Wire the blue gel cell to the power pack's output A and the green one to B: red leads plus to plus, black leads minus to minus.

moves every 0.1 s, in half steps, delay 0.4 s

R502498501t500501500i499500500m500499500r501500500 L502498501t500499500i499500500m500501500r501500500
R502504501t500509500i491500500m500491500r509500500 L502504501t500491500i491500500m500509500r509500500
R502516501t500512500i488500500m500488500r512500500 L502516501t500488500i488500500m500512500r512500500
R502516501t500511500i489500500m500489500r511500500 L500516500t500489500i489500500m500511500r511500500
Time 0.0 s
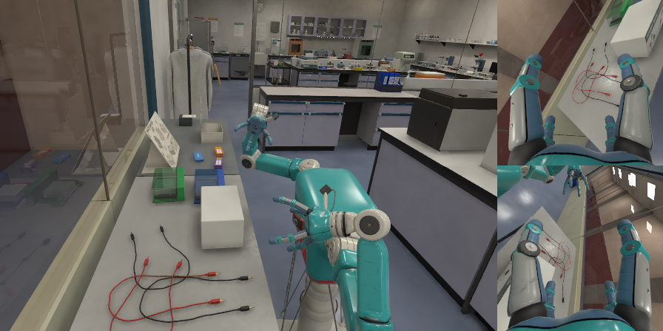C524 R511599540489521403405468504126t500427623i572500623m500572623r428500623e510656615 L531615414416534541543496590126t500573623i573500623m500427623r427500623e578663362

R503506499t500508499i490500499m500490499r510500499 L500506500t500492500i489500500m500511500r511500500
Rt500506500i489500500m500489500r511500500 Lt500494500i489500500m500511500r511500500
Rt500505500i489500500m500489500r511500500 Lt500495500i489500500m500511500r511500500
Rt500505500i488500500m500488500r512500500 Lt500495500i489500500m500511500r511500500
Rt500507500i489500500m500489500r511500500 Lt500494500i489500500m500511500r511500500
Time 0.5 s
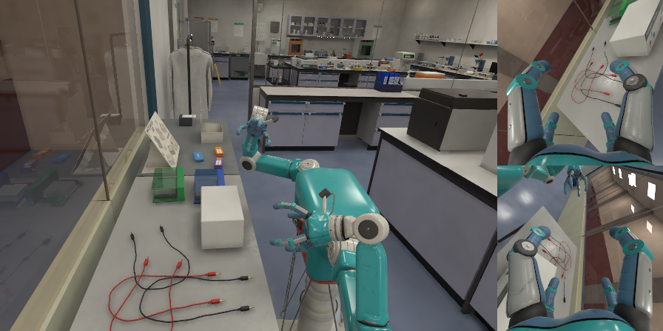C524 R511602540489521403405469504107t500440623i560500624m500560624r440500624e511658616 L531618414416534541543496590107t500560623i561500623m500439623r439500623e578666362

Rt500508500i489500500m500489500r511500500 L503498499t500492500i489500500m500511500r511500500
R502496501t500509500i488500500m500488500r512500500 L503496499t500491500i488500500m500512500r512500500
Rt500509500i488500500m500488500r512500500 Lt500491500i488500500m500512500r512500500
Rt500509500i488500500m500488500r512500500 Lt500492500i488500500m500512500r512500500
Rt500512500i494500500m500494500r506500500 Lt500489500i494500500m500506500r506500500
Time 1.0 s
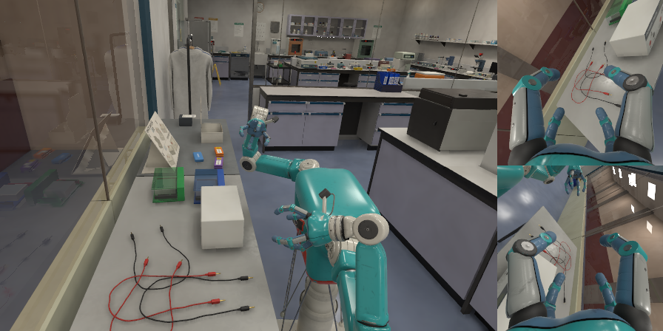C524 R511602539489521403405469504082t500449623i544500623m500544623r456500623e511659616 L531618414416534541543496590083t500552624i545500624m500455624r455500624e578666362

Rt500512500i494500500m500494500r506500500 Lt500488500i494500500m500506500r506500500
Rt500510500i498500500m500498500r502500500 Lt500487500
R502492501t500505499i488500497m500488497r512500497 L502492501t500495498i489500497m500511497r511500497
R502484501t500503500i498500500m500498500r502500500e506484511 L504484500t500497500i498500500m500502500r502500500e493488501
R503474499t500505499i493500498m500493498r507500498e513472516 L504474500t500498500e488480502
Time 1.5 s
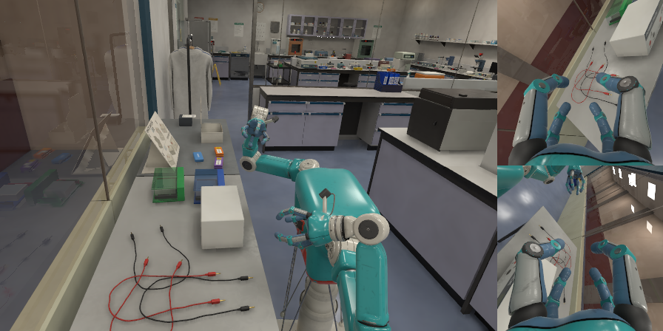C524 R511602540489521403405469504052t500464623i530500624m500530624r470500624e511658616 L531618414416534541543496590054t500537624i530500624m500470624r470500624e578666362

R504464500t500502500i504500501m500504501r496500501e514464514 L504466502i503500501m500497501r497500501e490472503
R504458500e514458514 L502458501e492464503
R502452501i504500501m500504501r496500501e513450512 L502452501e493456501
R502444501e511444509 L502444501e496448500
R503444499e508444507 L503442499e497448501
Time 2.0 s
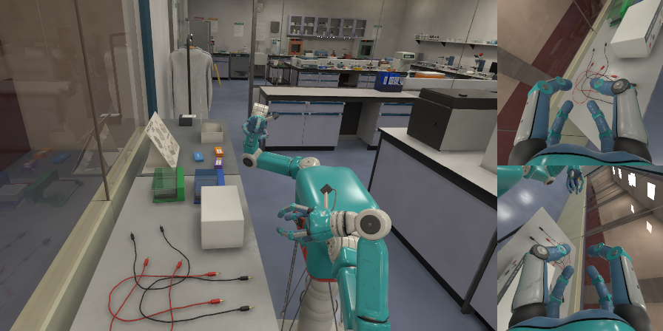C524 R511597540489521403405469504036t500473623i523500622m500523622r477500622e512655618 L531614414415534541543496590040t500528623i525500623m500475623r475500623e577663362

R502446501e508448506 L501446498e497452501
R500452500e508454506 L500454500e497458501
R500456500e508456506 L500456500e497460501
R500456500e507458505 L502454501e497460501
R502454501e507456505 L502454501e497458501
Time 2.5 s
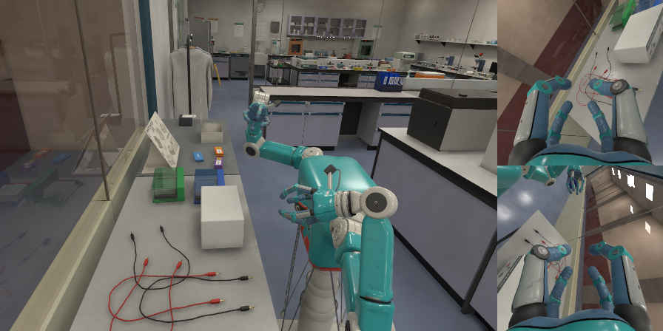C524 R512584539489521403405469504039t500473623i526500623m500526623r474500623e515640620 L531600414416534541543496590040t500527623i526500623m500474623r474500623e575649363

R502454501e507456505 L502454501e497458501
R500454500e505456504 L502454501e497460501
R500454500e505456504 L500454500e497460501
R502454501e505456504 L500454500e497460501
R502452501e505454504 L502452501e497456501
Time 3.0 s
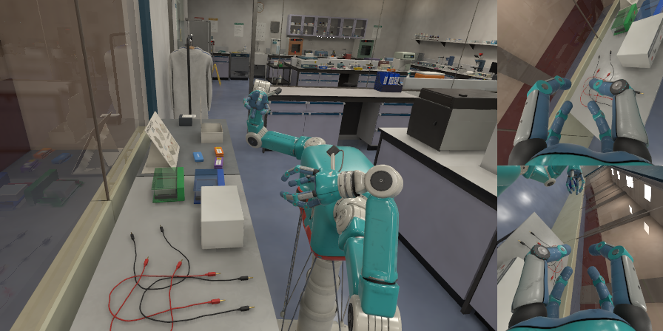C524 R511571540489521403405469504039t500473623i526500623m500526623r474500623e517627622 L531588414416534541543496590040t500527623i526500623m500474623r474500623e574637363

R503454499e505454504 L502454501e497458501
R501454498e505456504 L501454498e497458501
R500456500e505456504 L501454498e497458501
R500454500e505456504 L500454500e496458500
R502462501e503464503 L502462501e497466501
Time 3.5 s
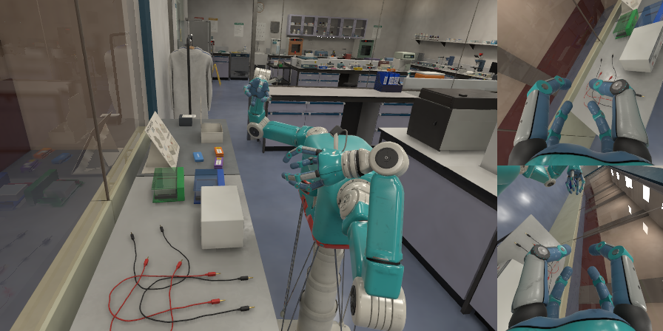C524 R511559540489521403405469504039t500473623i526500623m500526623r474500623e518615623 L531576414416534541543496590040t500527623i526500623m500474623r474500623e574625363

R502462501e503462503 L502462501e497466501
R502460501e505460504 L502458501e495462502
R502462501e506462507 L502462501e492466503
R502470501e506468507 L502472501e492476503
R502480501e504480506 L500482500e492486503
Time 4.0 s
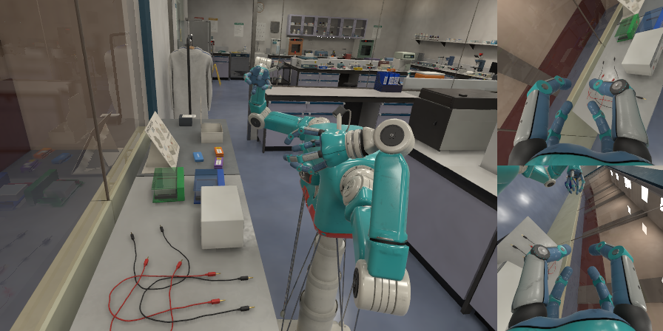C524 R511548540489521403405469504039t500473623i526500623m500526623r474500623e520603624 L531565414416534541543496590040t500527623i526500623m500474623r474500623e573614364

R501490498e503490503 L500490500
hold
hold
L503496499
R502496501
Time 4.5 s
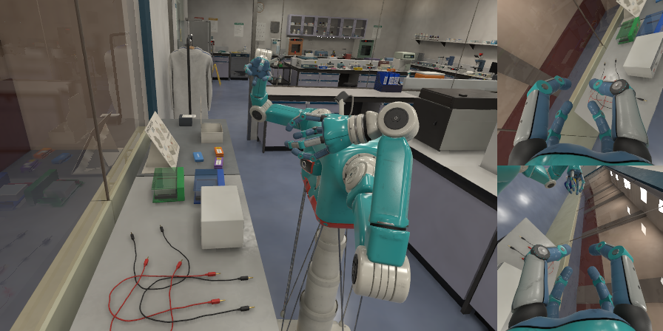C524 R511541540489521403405469504039t500473623i526500623m500526623r474500623e521594625 L531558414416534541543496590040t500527623i526500623m500474623r474500623e571606364

E499501
E489516
E470545
E448578
E431603
E425611
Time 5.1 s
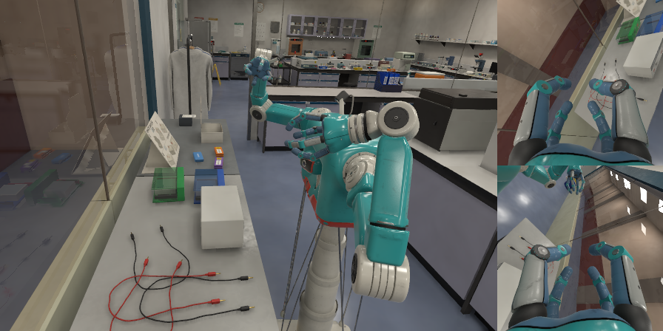C524 R511541540489521403405469504039t500473623i526500623m500526623r474500623e521594625 L531557414416534541543496590040t500527623i526500623m500474623r474500623e571606364

E433600
E452571
hold
hold
hold
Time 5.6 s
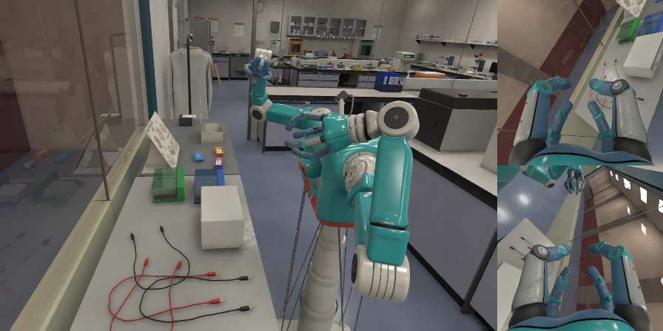C524 R511541540489521403405469504039t500473623i526500623m500526623r474500623e521594625 L531557414416534541543496590040t500527623i526500623m500474623r474500623e571606364

hold
hold
hold
L502500500i501500500m500499500r499500500
L502508500t500509500i509500500m500491500r491500500
L502518500t500517500i517500500m500483500r483500500e508520502
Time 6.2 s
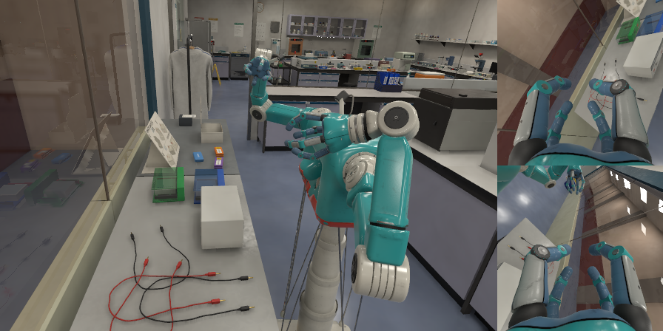C524 R511541540489521403405469504039t500473623i526500623m500526623r474500623e521594625 L531557414416534541543496590040t500527623i526500623m500474623r474500623e571606364

L502512500t500524500i524500500m500476500r476500500e512514499
L502502500t500526500i528500500m500472500r472500500
Lt500526499i529500499m500471499r471500499
Lt500521500i524500499m500476499r476500499
Lt500512500
Lt500505500 B495500493
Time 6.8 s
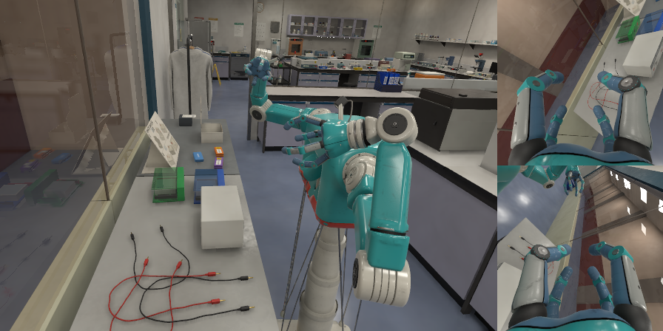C524 R511541539489521403405469504039t500473623i526500623m500526623r474500623e521594625 L531560414415534541543496590077t500546624i544500624m500456624r456500624e572609364

Lt500504499i502500500m500498500r498500500 B484500478
R510496501 L508496502t500502499 B473501460
B463500446
R510496501 L508496501 B457499436
R502498500 L500498500 B455499428
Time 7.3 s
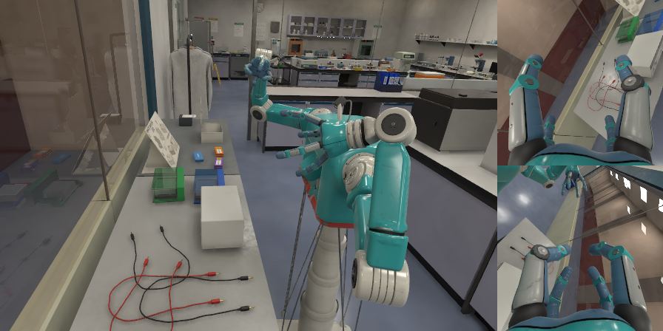C524 R512541540488521403405469505039t500473623i526500623m500526623r474500623e522594626 L530561415416534542544496590126t500571624i572500623m500428623r428500623e573609365

B457499424
B464497429
B474496440
B485496452
B497496466
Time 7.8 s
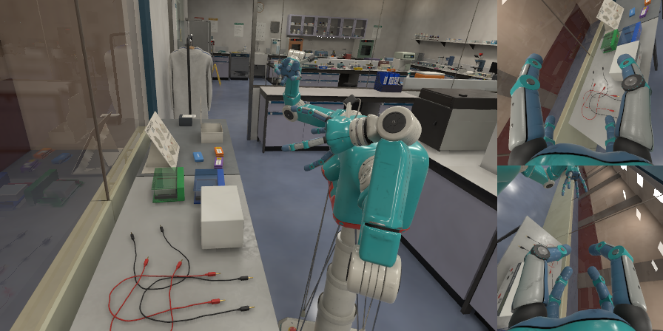C524 R541541551471521406408469522039t500473623i526500623m500526623r474500623e562594633 L537560424425534556559496581126t500572623i573500623m500427623r427500623e569609367

B508496473
L497500499 B517496472
B525496469
B533496464
B540496457
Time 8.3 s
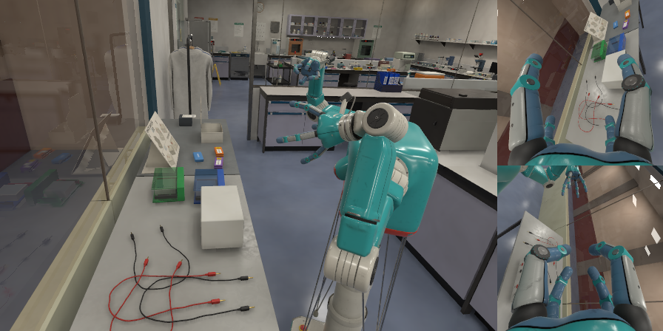C524 R557541560458520411412468534039t500473623i526500623m500526623r474500623e592594638 L535560435433534566569497572126t500572623i573500623m500427623r427500623e560609373

B545495448
B548494441
B550494440
B550492443
B550491447
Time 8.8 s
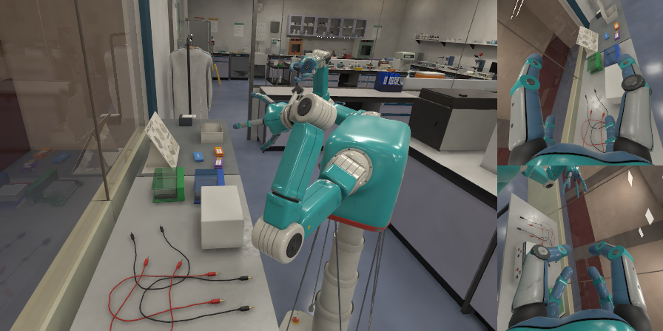C524 R552541578442521421420468550039t500473623i526500623m500526623r474500623e602594647 L508560459447534577582496558126t500572623i573500623m500427623r427500623e524609393

B548490451
B543488457
B537487465
B531486478
B522485490
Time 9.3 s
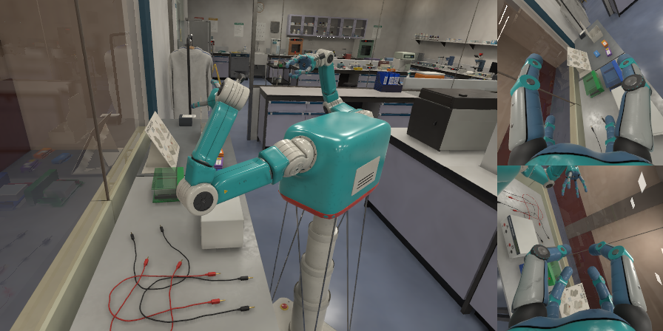C524 R550541607423521440437469571039t500473623i526500623m500526623r474500623e618594658 L474560505471534589595496532126t500572623i573500623m500427623r427500623e472609436

R501496496 L502496494 B513484501
B505482513
L506496490
R504496493
hold
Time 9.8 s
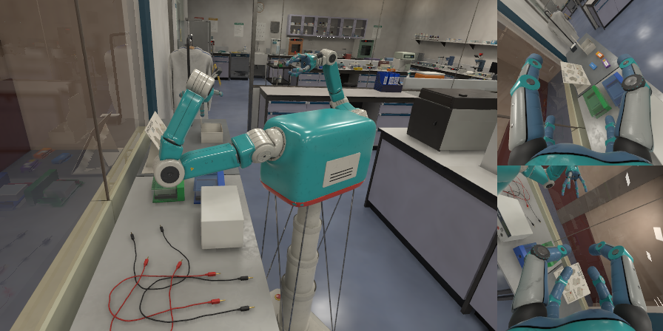C524 R552541625413521454450469581039t500473623i526500623m500526623r474500623e628594664 L459561538487535593599496516126t500572623i573500623m500427623r427500623e443609473

hold
hold
hold
R502498497
hold
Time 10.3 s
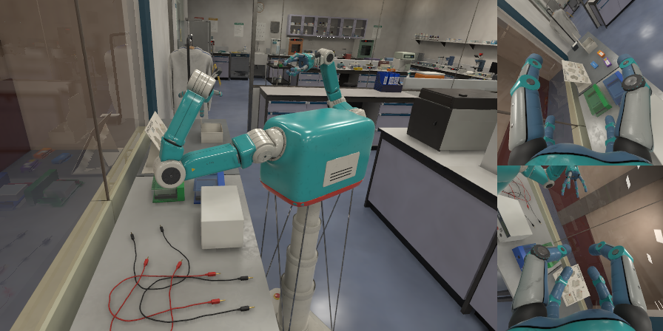C524 R549541624415521452448469579039t500473623i526500623m500526623r474500623e625593666 L459560535484534593598496519126t500572623i573500623m500427623r427500623e443609472

hold
B500500500 E503500
E521500
E551500
E585500
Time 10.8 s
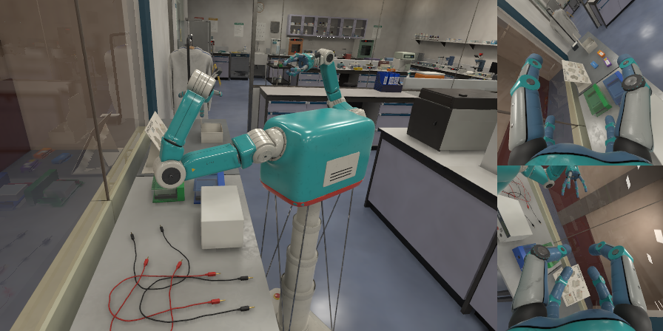C524 R549541624415521452448469579039t500473623i526500623m500526623r474500623e624594666 L459560534484534593598496519126t500572623i573500623m500427623r427500623e443609472

L502496497 E611500
E620500
R501498502 E611500
E585500
E551500
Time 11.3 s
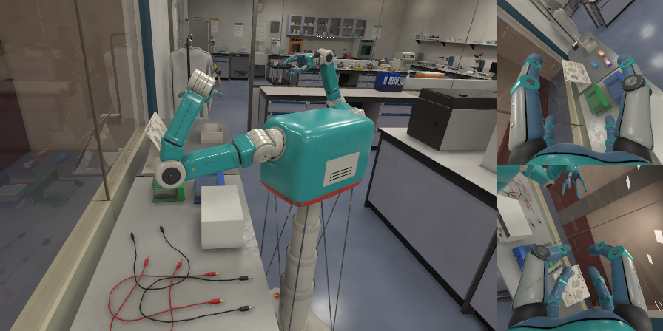C524 R549541624415521452447469579039t500473623i526500623m500526623r474500623e624594667 L459560534483534593598496519126t500572623i573500623m500427623r427500623e444609472

hold
L502498499
hold
hold
L501498498
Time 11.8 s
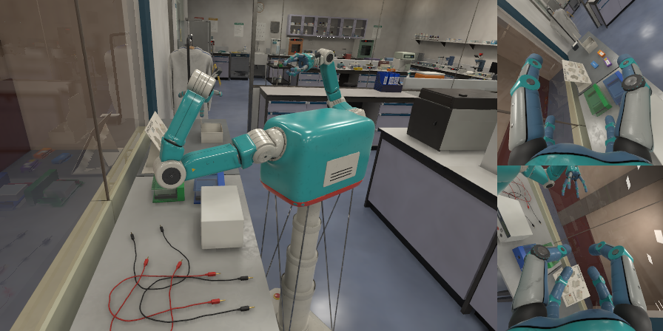C524 R549541624415521452447469579039t500473623i526500623m500526623r474500623e624594667 L459560534483534593598496519126t500572623i573500623m500427623r427500623e444609471

hold
R500498498
L502498500500500498500
L505500503500502494500
L508500508499506488500
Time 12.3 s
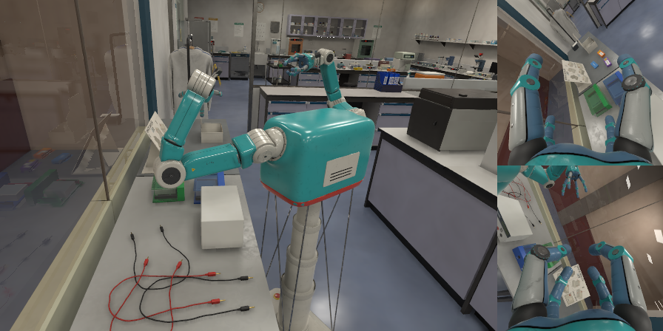C524 R549541624415521452448469579039t500473623i526500623m500526623r474500623e625594666 L459560534484534593598496519126t500572623i573500623m500427623r427500623e444609472

L512500516498508484500
L516500521499510478500
L518502524497510470500
L521504528495512464500
L526504531494514458500
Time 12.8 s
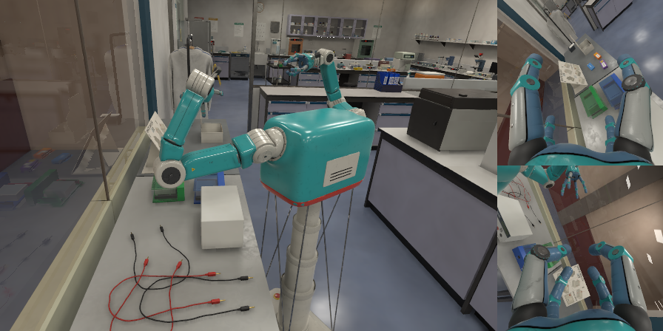C524 R549541624415521452448469579039t500473623i526500623m500526623r474500623e625594666 L461561536489536593598490516126t500572623i573500623m500427623r427500623e443609472

L529504534492514451500
L530504536488514445500
L532502537486512437500e495498514
L530500538482512430500e494498518
L529500540477512425500
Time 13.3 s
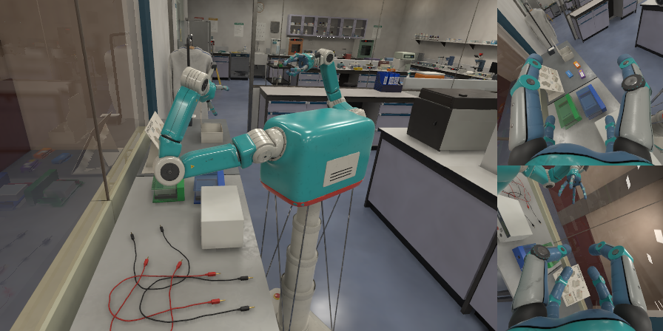C524 R549541624415521452448469579039t500473623i526500623m500526623r474500623e625594666 L467562544512540591591459507126t500572623i573500623m500427623r427500623e443607472

L525498541472508420500
L521494542468506415500
L514494546463504410500
L503494553457502404500
L492490558454500400500
